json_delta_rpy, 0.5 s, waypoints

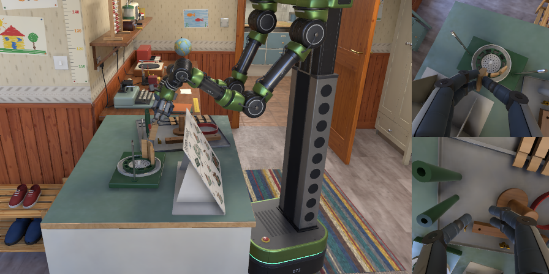R 644 -201 122, 1 0 -100, -97 -25 -1, 31, tips 0 -25 145, 12 23 147, -12 24 147. L 745 179 243, 45 17 -88, 8 -99 -15, 2, tips 0 9 144, 12 -10 147, -12 -10 147. Base. Camera 993 1627 790, -28 -88 -39, -95 30 2

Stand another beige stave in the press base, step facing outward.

{"right": {"position": {"x": 0.2, "y": 0.2, "z": -0.4}, "grip": 0.24, "thumb": {"thumb_x": 0.0, "thumb_y": 0.8, "thumb_z": -0.1}, "index": {"index_x": 0.0, "index_y": 0.2, "index_z": 0.0}, "middle": {"middle_x": 0.0, "middle_y": 0.4, "middle_z": -0.4}}, "left": {"position": {"x": 33.6, "y": 48.8, "z": -78.0}, "rotation": {"roll": -5.4, "pitch": 14.2, "yaw": 32.3}, "grip": 0.00, "thumb": {"thumb_x": 0.0, "thumb_y": -23.5, "thumb_z": -13.6}, "index": {"index_x": 0.0, "index_y": 24.0, "index_z": -13.0}, "middle": {"middle_x": 0.0, "middle_y": 23.0, "middle_z": -12.0}}}
